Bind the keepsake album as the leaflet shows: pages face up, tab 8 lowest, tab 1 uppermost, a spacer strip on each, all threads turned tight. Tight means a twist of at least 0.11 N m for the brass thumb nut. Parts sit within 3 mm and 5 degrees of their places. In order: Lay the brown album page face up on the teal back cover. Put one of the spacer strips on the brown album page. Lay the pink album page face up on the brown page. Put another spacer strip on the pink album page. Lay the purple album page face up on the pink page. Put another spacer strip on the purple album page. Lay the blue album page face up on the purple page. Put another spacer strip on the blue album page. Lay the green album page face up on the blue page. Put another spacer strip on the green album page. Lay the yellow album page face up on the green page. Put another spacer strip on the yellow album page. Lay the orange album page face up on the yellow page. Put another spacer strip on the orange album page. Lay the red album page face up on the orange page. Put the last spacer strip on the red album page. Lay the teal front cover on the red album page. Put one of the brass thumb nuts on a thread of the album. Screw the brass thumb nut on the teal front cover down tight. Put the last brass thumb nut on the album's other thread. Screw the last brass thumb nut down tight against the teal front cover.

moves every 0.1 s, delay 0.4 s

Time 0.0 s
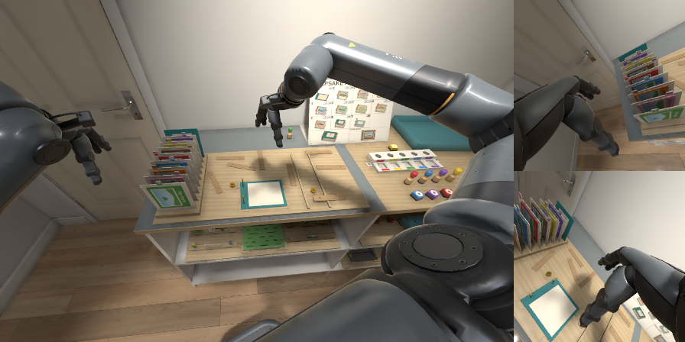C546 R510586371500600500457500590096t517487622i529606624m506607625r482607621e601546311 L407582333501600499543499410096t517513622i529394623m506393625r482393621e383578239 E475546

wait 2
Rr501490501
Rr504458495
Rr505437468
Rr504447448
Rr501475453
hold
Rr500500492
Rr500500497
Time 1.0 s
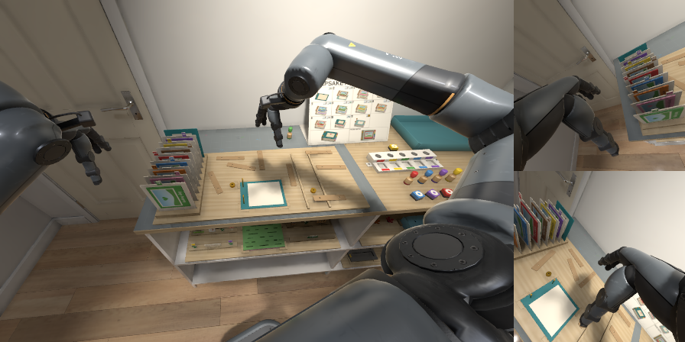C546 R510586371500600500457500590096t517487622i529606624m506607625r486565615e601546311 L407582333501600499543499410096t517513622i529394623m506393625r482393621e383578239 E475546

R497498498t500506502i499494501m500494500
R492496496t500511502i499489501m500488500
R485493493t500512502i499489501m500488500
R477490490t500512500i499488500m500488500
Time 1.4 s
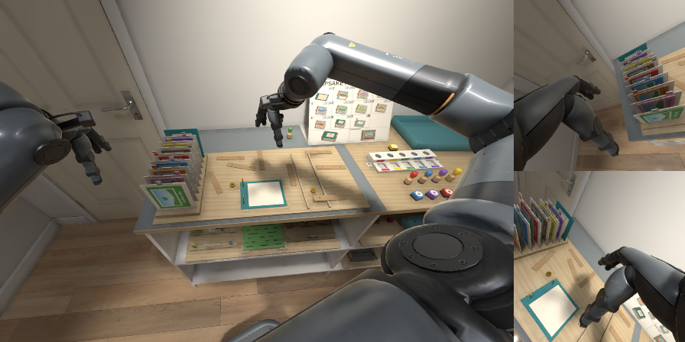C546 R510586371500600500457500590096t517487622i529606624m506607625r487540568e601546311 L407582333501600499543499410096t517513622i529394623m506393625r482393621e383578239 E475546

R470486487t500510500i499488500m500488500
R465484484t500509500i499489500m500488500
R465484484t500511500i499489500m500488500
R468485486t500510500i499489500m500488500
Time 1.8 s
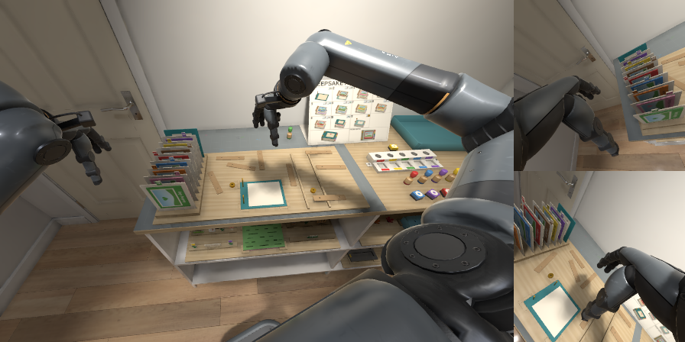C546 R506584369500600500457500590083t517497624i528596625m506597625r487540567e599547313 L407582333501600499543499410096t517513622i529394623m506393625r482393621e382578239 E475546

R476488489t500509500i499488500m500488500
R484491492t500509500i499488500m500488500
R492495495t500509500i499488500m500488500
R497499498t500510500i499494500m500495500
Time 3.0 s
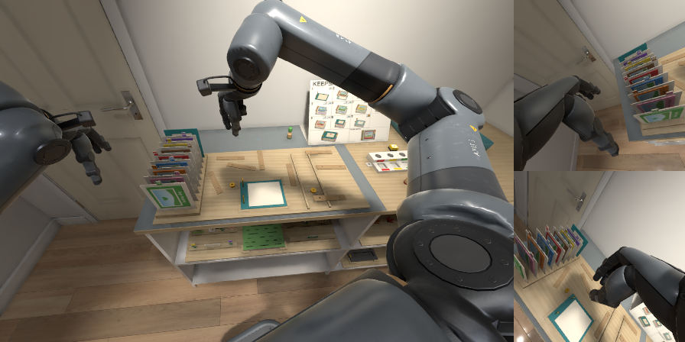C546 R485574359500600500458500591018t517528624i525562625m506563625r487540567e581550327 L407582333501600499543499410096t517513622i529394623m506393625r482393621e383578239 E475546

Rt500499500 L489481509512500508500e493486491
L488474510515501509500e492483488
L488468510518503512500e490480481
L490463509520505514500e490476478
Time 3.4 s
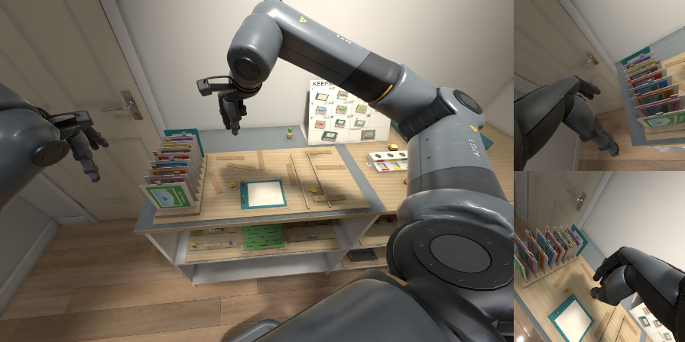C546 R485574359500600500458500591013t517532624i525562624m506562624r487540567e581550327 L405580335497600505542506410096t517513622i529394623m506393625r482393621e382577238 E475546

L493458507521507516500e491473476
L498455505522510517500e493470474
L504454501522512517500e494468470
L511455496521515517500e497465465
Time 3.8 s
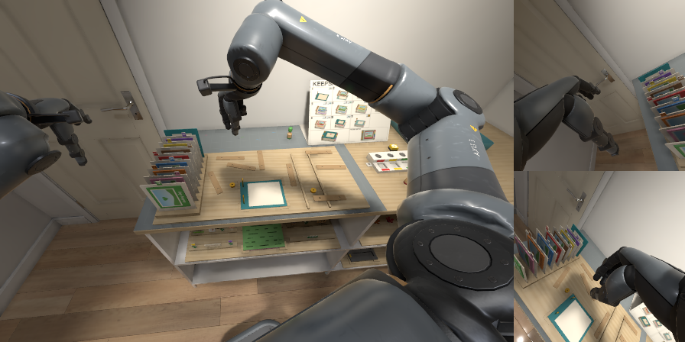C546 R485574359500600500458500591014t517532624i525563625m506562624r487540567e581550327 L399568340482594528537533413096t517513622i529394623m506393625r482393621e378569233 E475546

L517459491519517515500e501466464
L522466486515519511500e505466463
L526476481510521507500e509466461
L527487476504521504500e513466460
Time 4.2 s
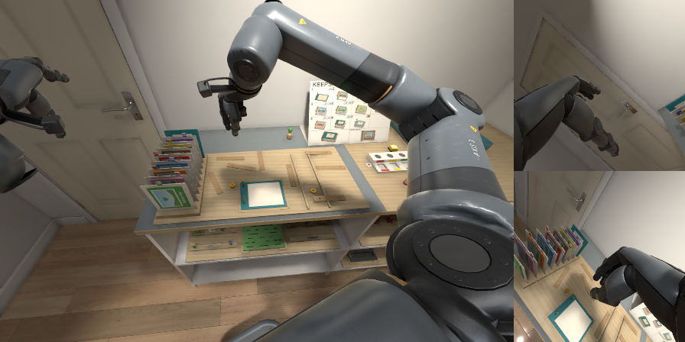C546 R485574359500600500458500591014t517532623i525563625m506562624r487540567e582549327 L399547343467573560511566426096t517513622i529394623m506393625r482393621e375556222 E475546

L525501471497520501500e517468459
L520513467490518498500
L513524463483514497500
L505533460478509496500e527477463
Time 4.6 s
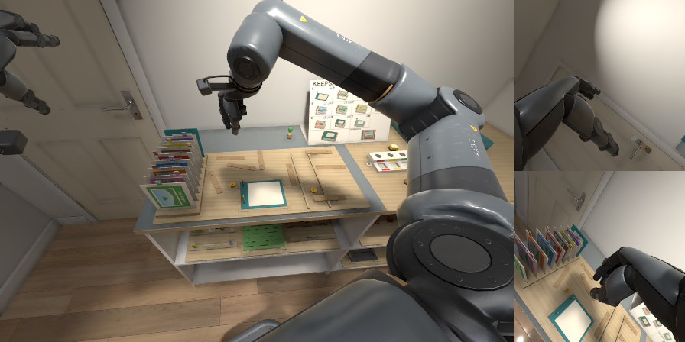C546 R485574359500600500458500591014t517532623i525563625m506562624r487540567e581550327 L409533337477554581480579441096t517513622i529394623m506393625r482393621e377541205 E475546

L496537456474504495500e528481465
L487540453471498495500e530483467
L482538451471493495500e530487471
L479535450472489495500e529490474
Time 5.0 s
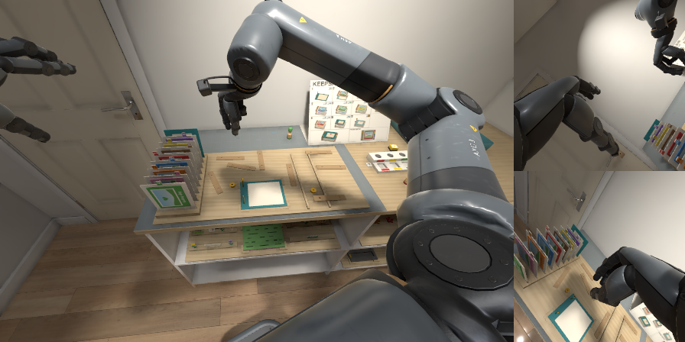C546 R485574359500600500457500591014t517532623i525563625m506562624r487540567e581550327 L418541322496568573467569435096t517513622i529394623m506393625r482393621e386528188 E475546

L478530452474486496500e527492478
L479525455477484497500e525493482
L480520460480484497500e522495485
L483515466484486497500e518497489
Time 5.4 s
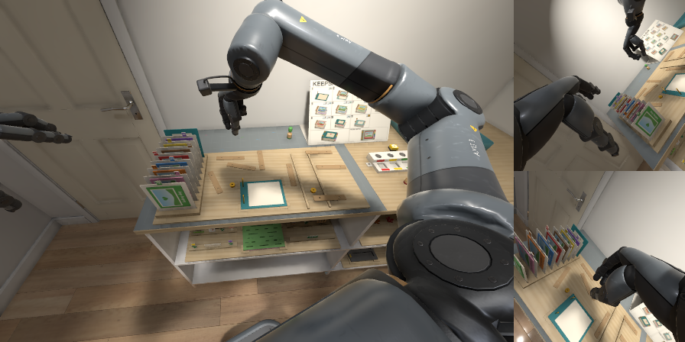C546 R485574359500600500458500591014t517532623i525563625m506562624r487540567e581550327 L413558301500591541475540412096t517513622i529394623m506393625r482393621e399521174 E475546

L487511473488488498500e514498492
L491507481492491499500e510499494
L495503489495495500500e505499497
L498501496
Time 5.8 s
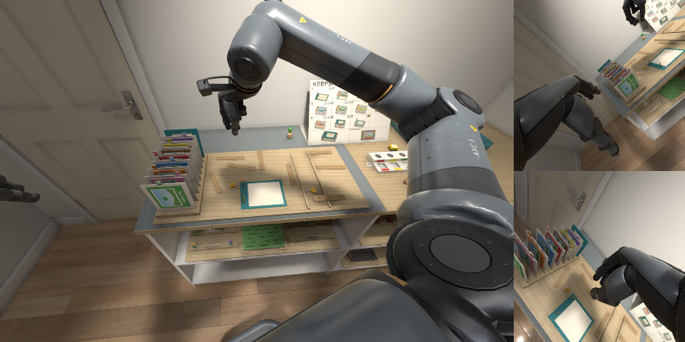C546 R485574359500600500458500591014t517532623i525563625m506562624r487540567e581550327 L403570279499600508500508400096t517513622i529394623m506393625r482393621e412518164 E475546

hold
R500500500
hold
B500500501
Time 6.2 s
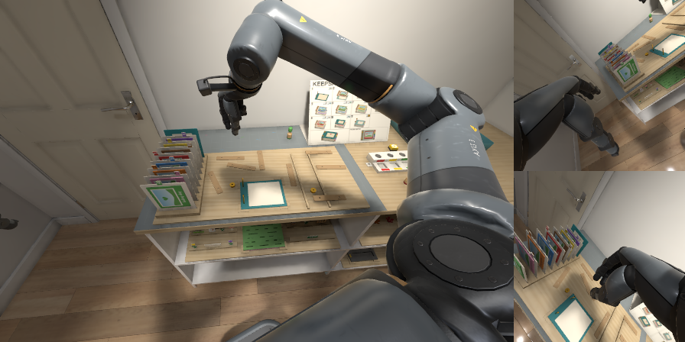C546 R485574359500600500458500591014t517532623i525563625m506562624r487540567e581550327 L401572273500600500509500400096t517513622i529394623m506393625r482393621e415518163 E475546

B500500507
B500500519
L500500499 B500500534
R498500499 B500500548
L498500498 B500500558
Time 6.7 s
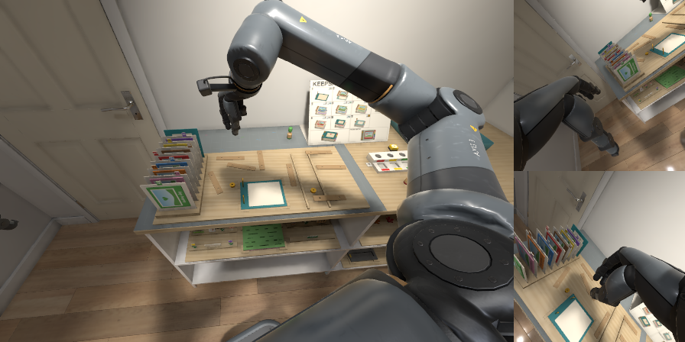C546 R485574359500600500458500591014t517532623i525563625m506562624r487540567e581550327 L401572274500600500509500400096t517513622i529394623m506393625r482393621e415518163 E475546

R498499499 B500500566
B500500571
B500500575
R500500499 B500500575
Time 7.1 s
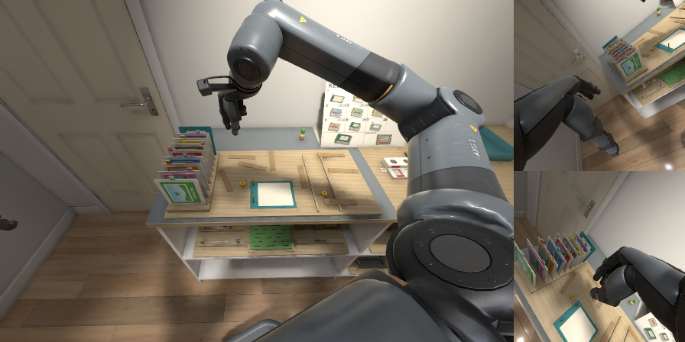C546 R484574359500600500457500591014t517532623i525563625m506562624r487540567e578550328 L401572273500600500509500400096t517513622i529394623m506393625r482393621e416518160 E475546

L500500499 B500500574
B500500569
R500500500 B500500562
B500500552
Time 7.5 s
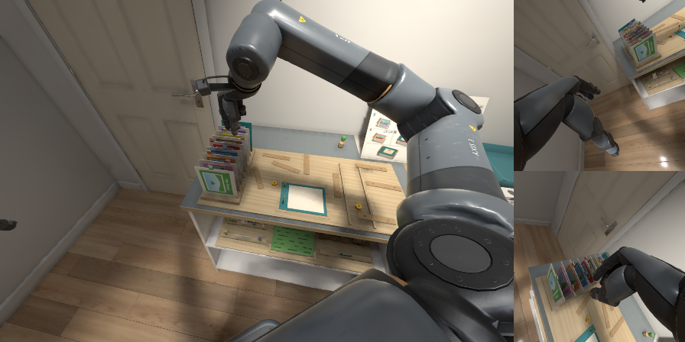C546 R484574359500600500458500591014t517532623i525563625m506562624r487540567e581550327 L401572273500600500509500400096t517513622i529394623m506393625r482393621e415518162 E475546

B500500541
R502500501 L502500501 B500500528
B500500514
R502500500 L501500502 B505500503
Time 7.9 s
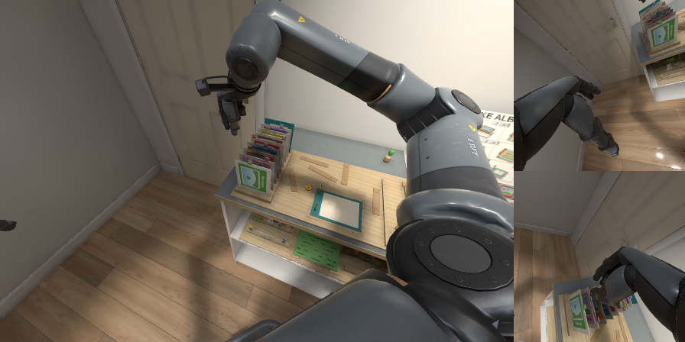C546 R484574359500600500458500591014t517532623i525563625m506562624r487540567e581550327 L401572273500600500509500400096t517513622i529394623m506393625r482393621e416518162 E475546

R502500500 B517500499
B532500498
B544500499
B552500500
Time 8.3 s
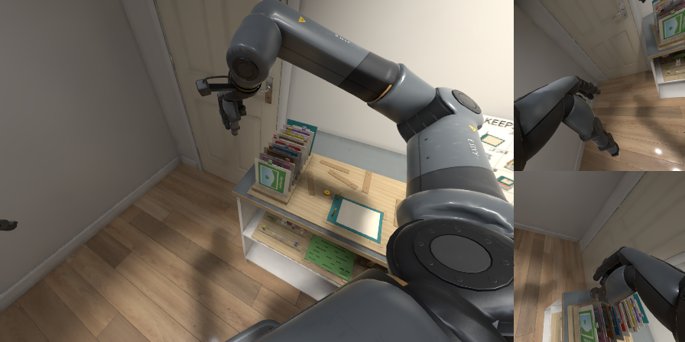C546 R484574359500600500458500591014t517532623i525563625m506562624r487540567e581550328 L401572273500600500509500400096t517513622i529394623m506393625r482393621e415518163 E475546

L498501504 B555500500
B552500500
B542500500
B529500500
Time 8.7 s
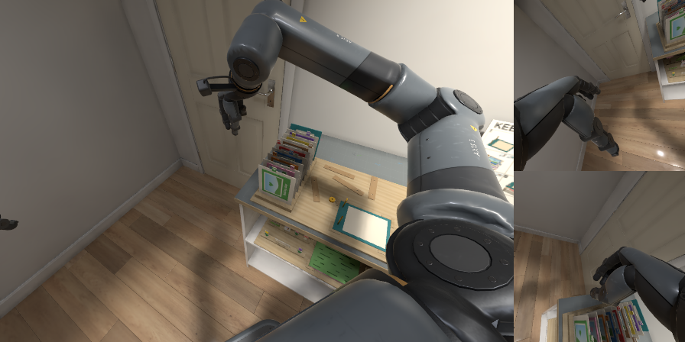C546 R484573359500600501457499591014t517532623i525563625m506562624r487540567e581550328 L401572274500600501509501400096t517513622i529394623m506393625r482393621e414518164 E475546

hold
B502500496
B499500487
B500500475
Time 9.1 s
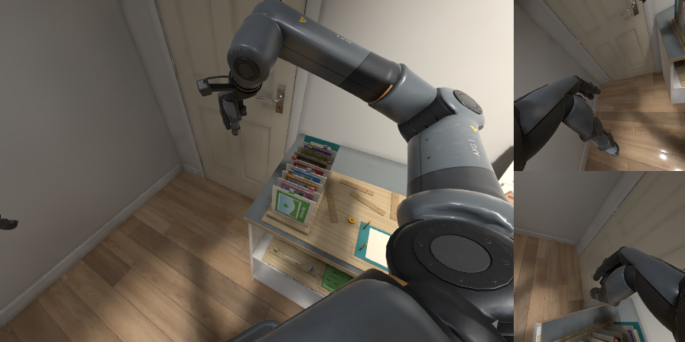C546 R485574359500600500458500591014t517532623i525563625m506562624r487540567e582549325 L401572273500600500509500400096t517513622i529394623m506393625r482393621e415518161 E475546

R501501503 B500500464
L500501505 B500500455
B500500447
R502499499 B500500440
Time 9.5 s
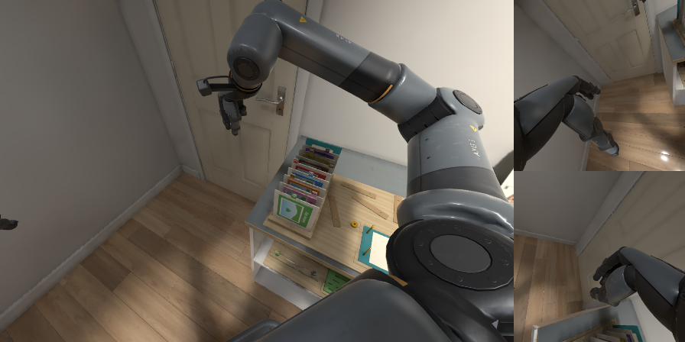C546 R485574359500600500457500591014t517532623i525563625m506562624r487540567e581550328 L401572274500600500509500400096t517513622i529394623m506393625r482393621e415518163 E475546

L502499498 B500500434
B500500429
B500500424
R501501501 B500500420
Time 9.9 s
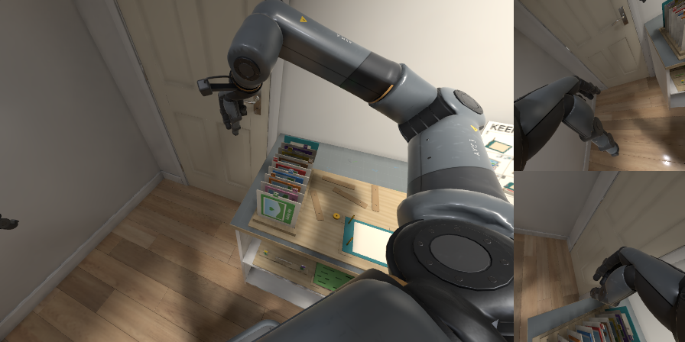C546 R485574359500600500458500591014t517532623i525563625m506562624r487540567e582549326 L401572274500600500509500400096t517513622i529394623m506393625r482393621e415518162 E475546

L500500501 B500500418
B500500418
B500500420
B500500423
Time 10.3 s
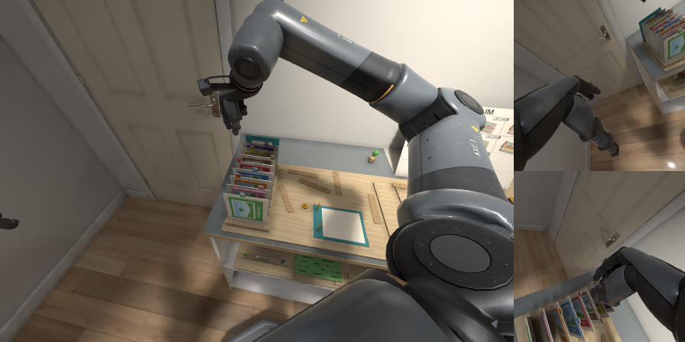C546 R485574359500600500457500591014t517532623i525563625m506562624r487540567e582550327 L401572274500600500509500400096t517513622i529394623m506393625r482393621e415518163 E475546

B500500426
B500500431
B500500437
B500500445
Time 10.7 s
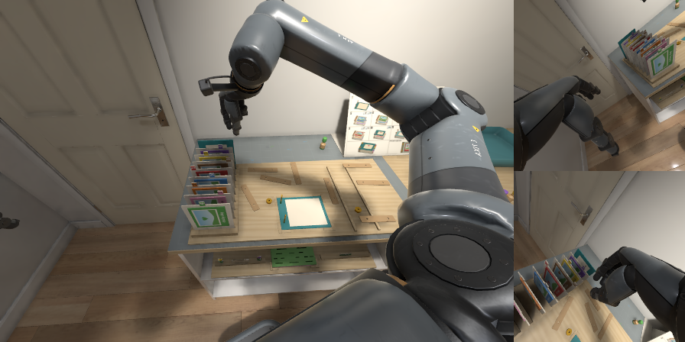C546 R485574359500600500457500591014t517532623i525563625m506562624r487540567e582550326 L401572274500600500509500400096t517513622i529394623m506393625r482393621e414518163 E475546

R499499499 L500500499 B500500454
B500500463
R498500499 L499500499 B500500473
L499500499 B500500482
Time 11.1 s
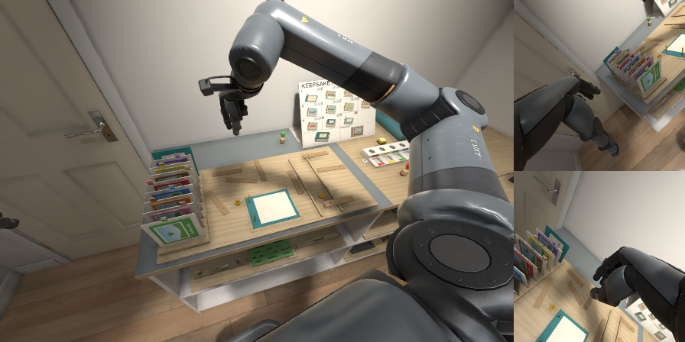C546 R485574359500600500457500591014t517532623i525563625m506562624r487540567e582550326 L401572274500600500509500400096t517513622i529394623m506393625r482393621e414518163 E475546

R498500500 L499500498
hold
hold
hold
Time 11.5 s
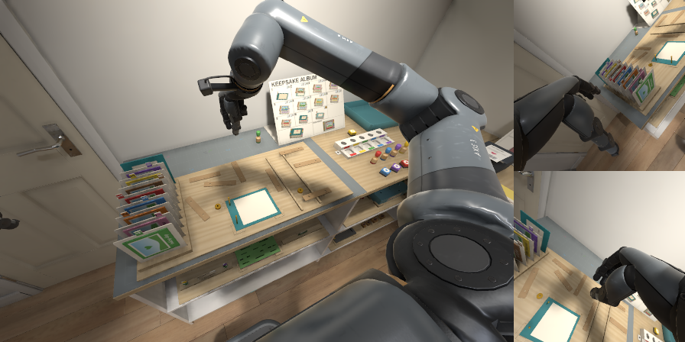C546 R485574359500600500458500591014t517532623i525563625m506562624r487540567e582550326 L401572274500600500509500400096t517513622i529394623m506393625r482393621e414518163 E475546

hold
hold
hold
R500504500e500505500 L500504500e500505500
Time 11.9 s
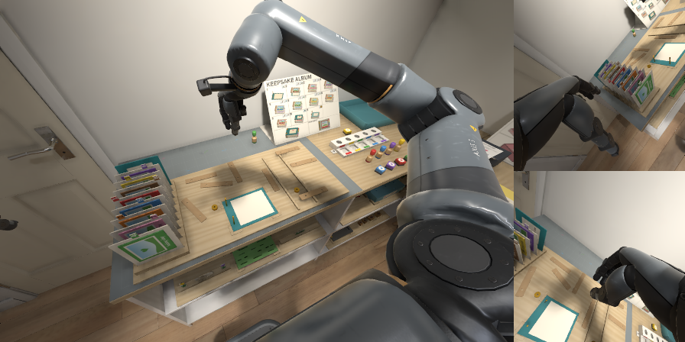C546 R485574359500600500458500591014t517532623i525563625m506562624r487540567e581550327 L401572273500600500509500400096t517513622i529394623m506393625r482393621e415518163 E475546

R500512500e500512500 L500512500e500512500
R500518500e500518500 L500518500e500518500
R500517500e500517500 L500517500e500518500
R500510500e500511500 L500510500e500512500
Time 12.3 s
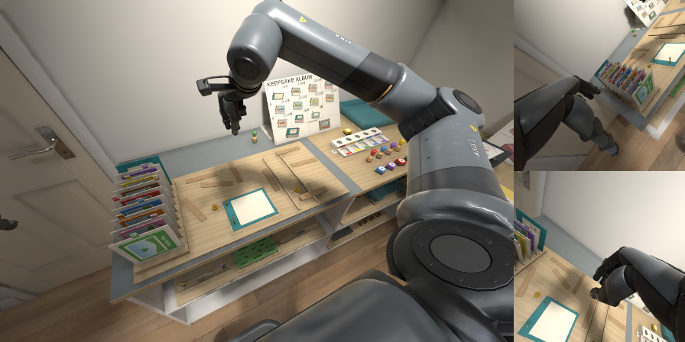C546 R484574359500600500458500591014t517532623i525563625m506562624r487540567e581549327 L401572273500600500509500400096t517513622i529394623m506393625r482393621e415518163 E475546

hold
hold
hold
R500501500
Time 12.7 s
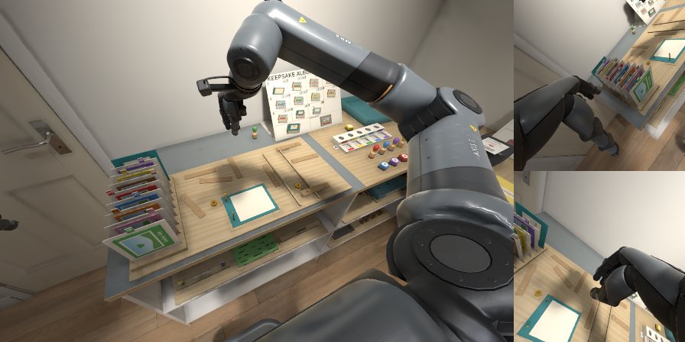C546 R485574359500600500457500591014t517532623i525563625m506562624r487540567e581549327 L401572273500600500509500400096t517513622i529394623m506393625r482393621e415518162 E475546

hold
E508503
E530511
E554520
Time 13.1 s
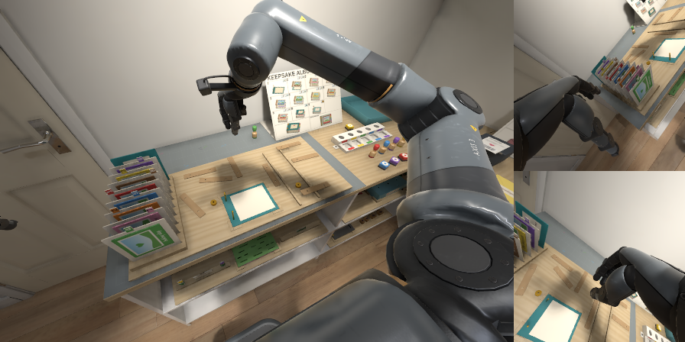C546 R484574359500600500458500591014t517532623i525563625m506562624r487540567e581550327 L401572273500600500509500400096t517513622i529394623m506393625r482393621e415518163 E475546

E566524
E555519
hold
hold
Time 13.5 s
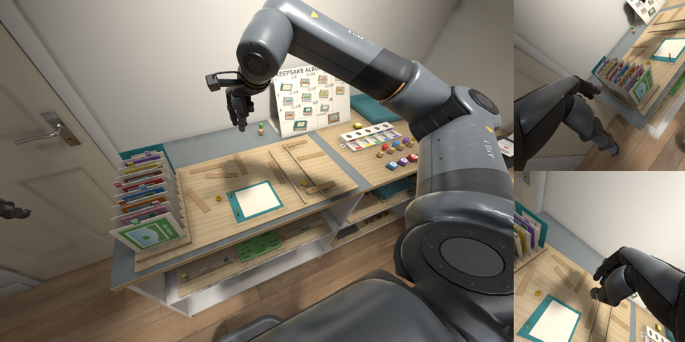C547 R493573360500600500463500593014t517532623i525563625m506562624r487540567e587549322 L404571280500600500502500400096t517513622i529394623m506393625r482393621e411518168 E479547

hold
hold
hold
hold
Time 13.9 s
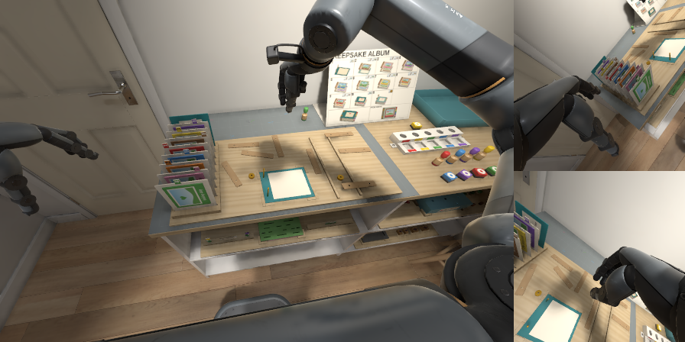C552 R521572360500600500484500599014t517532623i525563625m506562624r487540567e605548302 L417570301500600500481500402096t517513622i529394623m506393625r482393621e399516190 E492552

hold
R499500500
R496501498499500502500
R491502496498500505500
R484503493496501509500e498502502
R478503490494502513500e498502502
R472503486492502516500e497504503
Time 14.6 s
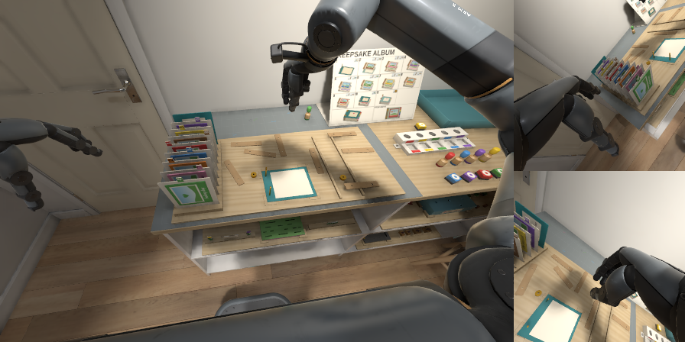C552 R522572360500600500485500599014t517532623i525563625m506562624r487540567e605548301 L417570301500600500480500402096t517513622i529394623m506393625r482393621e399516191 E492552

R466503482489503519500e497505503
R461501479486504522500e494505505
R458497476483506525500e493507505
R456492473479508527500e493508506
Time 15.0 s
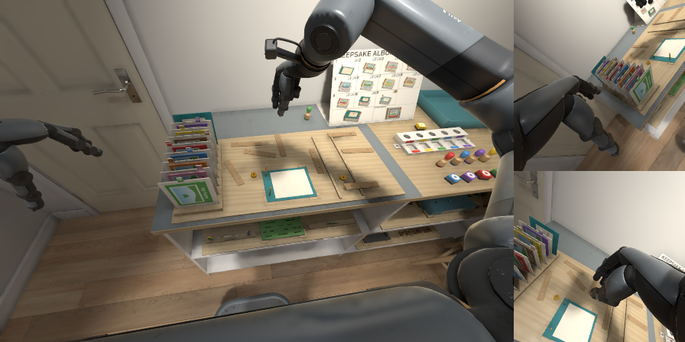C552 R513573356484599493487505599014t517532623i525563625m506562624r487540567e605549302 L417570301500600500480500402096t517513622i529394623m506393625r482393621e399516191 E492552

R455488471474509528500e493509506
R455483470469510530500e492509506
R456478471464512530500e492510506
R459473474458514529500e490513507
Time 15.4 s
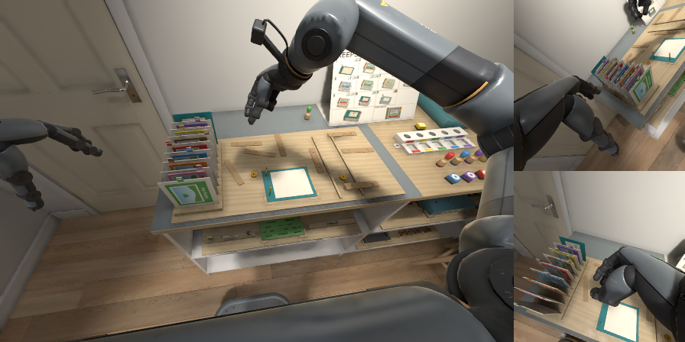C552 R495572345452584475489523597014t517532623i525563625m506562624r487540567e603551304 L417570301500600500480500402096t517513622i529394623m506393625r482393621e399516191 E492552

R462468479452515528500e489513507
R467465485447516527500e490512506
R471465494443517525500e491515505
R475466503438517523500e488515506
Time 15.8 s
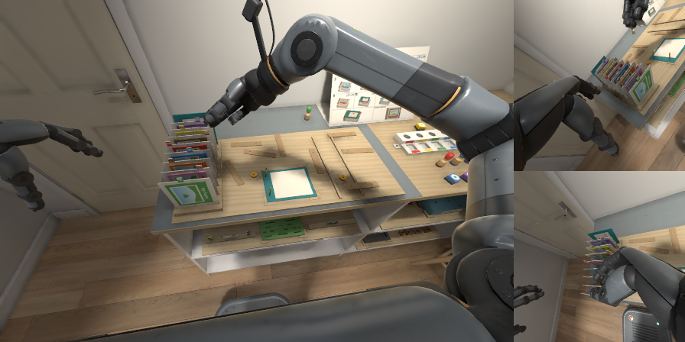C552 R475563332419538455486562577014t517532623i525563625m506562625r487540567e599555307 L417570301500600500480500402096t517513622i529394623m506393625r482393621e399516191 E492552

R479467514434516522500e487514506
R483470525432516521500e486514506
R487473535430516521500e485514506
R491479543428516522500e484513506
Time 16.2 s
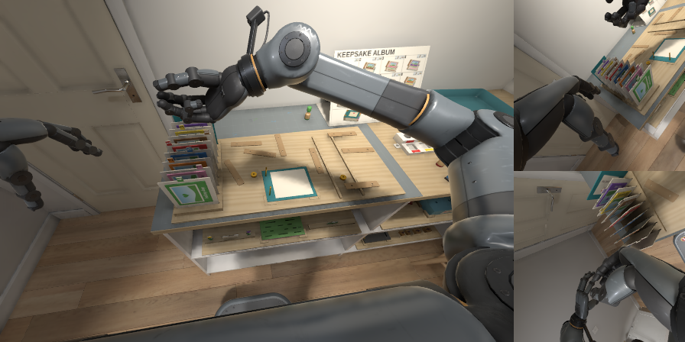C552 R460545327408472474467593516014t517532623i525563625m506562625r487540567e594560310 L417570301500600500480500402096t517513622i529394623m506393625r482393621e399517191 E492552

R494488548428516523500
R496499548428516523500
R496512545427515522500 L500500500
R496525539428515521500
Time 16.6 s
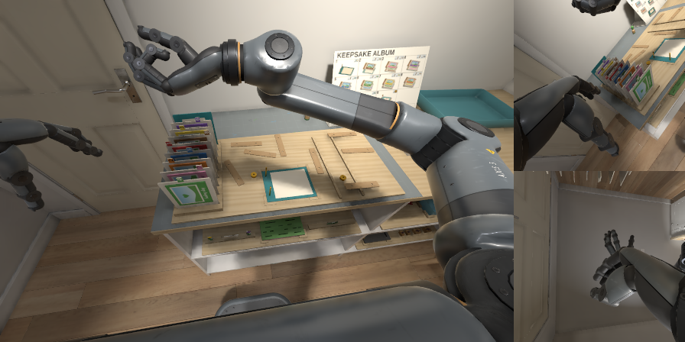C552 R453531344425455548434544439014t517532623i525563625m506562625r487540567e586566313 L417570301500600500480500402096t517513622i529394623m506393625r482393621e399516191 E492552

R495535531430516520500e480508505
R495541523434518518500e481504505
R496542516441520514500e481502505
R499539510449521509500e481497506
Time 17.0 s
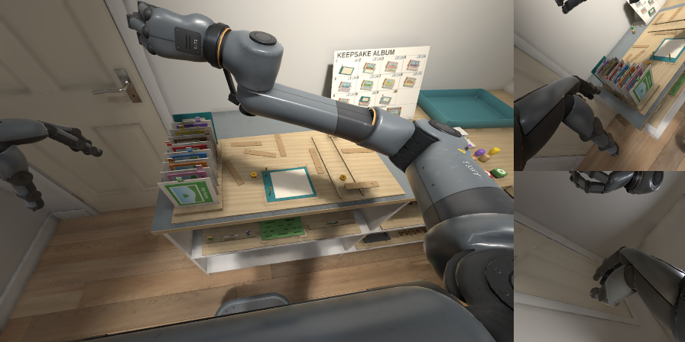C552 R452535362445504583422464450014t517532623i525563625m506562625r487540567e580569315 L417570301500600500480500402096t517513622i529394623m506393625r482393621e399516191 E492552

R502533506457522504500e483492506
R506527503465522500500e484488506
R508522500471522497500e485484506
R510519497476521495500e485482506
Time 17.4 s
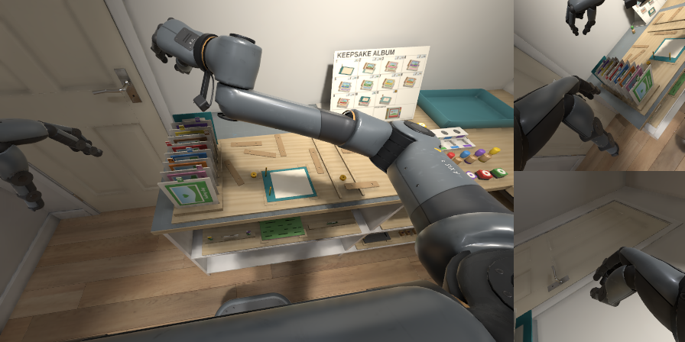C552 R450556371458570557433433533014t517532623i525563625m506562625r487540567e570570318 L417570301500600500480500402096t517513622i529394623m506393625r482393621e399516191 E492552

R512515495479520493500e485483505
R512512493482518493500e487484504
R512509491485517493500e488486503
R512507490488515493500e490489502
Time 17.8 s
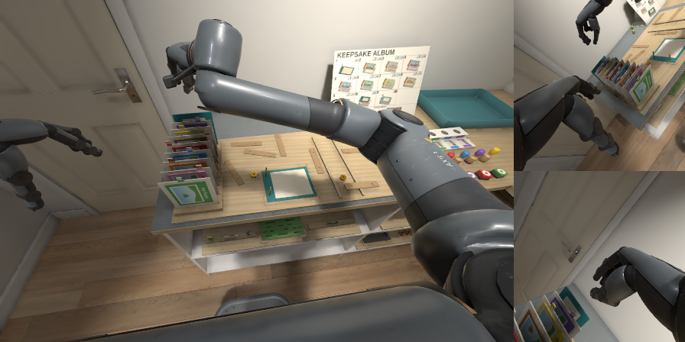C552 R453566371472590533448457574014t517532623i525563625m506562625r487540567e565566320 L417570301500600500480500402096t517513622i529394623m506393625r482393621e399516191 E492552

R511505490490513493500e489489502
R510504492491511493500e492490501
R509503493493509494500e493491501
R507502493495507496500e494494501
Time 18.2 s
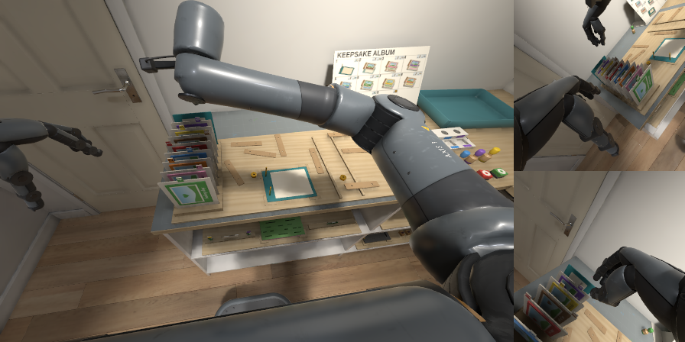C552 R459572367487598514467483593014t517532623i525563625m506562625r487540567e559560322 L417570301500600500480500402096t517513622i529394623m506393625r482393621e399516191 E492552

R505500495496505497500e497496500
R503500497498503498500
R502500499499502499500
R501500499
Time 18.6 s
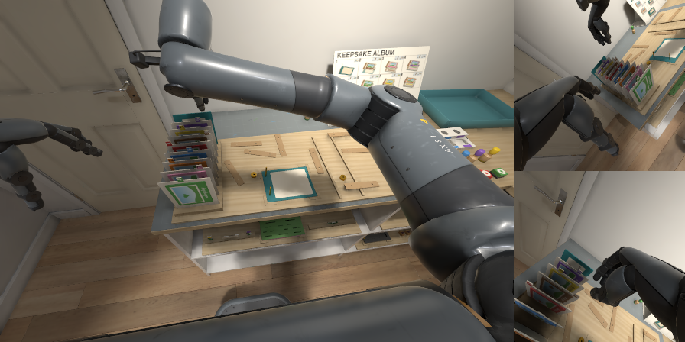C552 R463574363497600503482497598014t517532623i525563625m506562625r487540567e556556322 L417570301500600500480500402096t517513622i529394623m506393625r482393621e399516191 E492552

hold
R500500500
Ri500499500
R498503500
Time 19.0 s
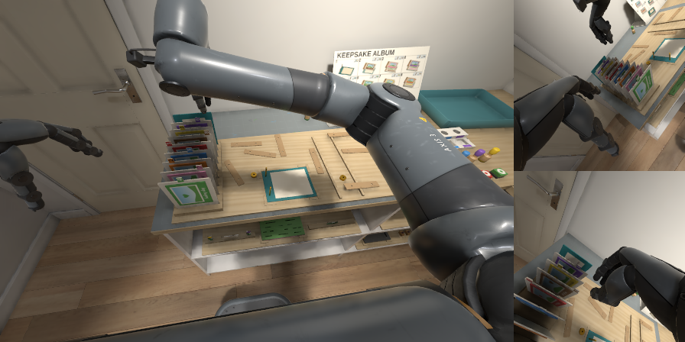C552 R465575362500600500486500599014t517532623i525563625m506562625r487540567e555555322 L417570301500600500480500402096t517513622i529394623m506393625r482393621e399516191 E492552

R495507500501500500500
R491515500502500500500
R486523500503500500500
R483528500503500500500
R483528500503500500500
